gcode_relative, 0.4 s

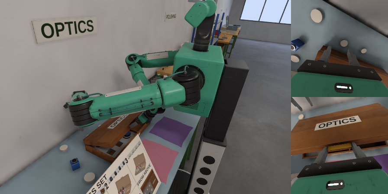R 351 63 154, 64 -10 -76, -16 -99 0, 80. L 650 178 117, -1 0 -100, 10 -100 0, 55. Base. Camera 46 898 829, 25 -84 -48, -95 -32 6

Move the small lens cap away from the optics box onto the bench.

T1 G91 G1 X0.0 Y0.0 Z0.0 A0.0 B0.0 C0.0 S69.7
T2 G91 G1 X-10.9 Y-74.1 Z-9.3 A0.1 B-0.1 C-3.1 S54.9
